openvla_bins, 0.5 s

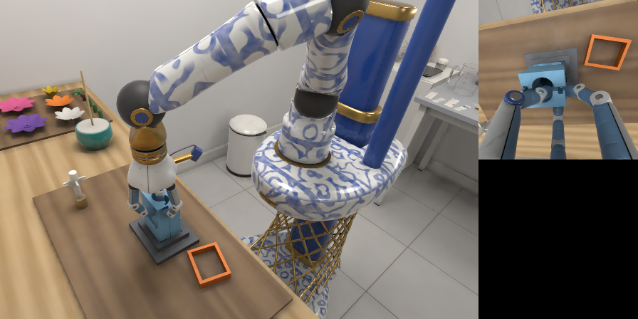R -169 101 648, -7 74 67, 4 67 -74, 19, tips 0 -19 146, 16 10 146, -13 8 146. Base. Camera 602, 9 -81 -59

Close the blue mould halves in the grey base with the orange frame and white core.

128 135 134 129 129 127 9 128 128 128 128 128 128 128 128 128 128 128 128
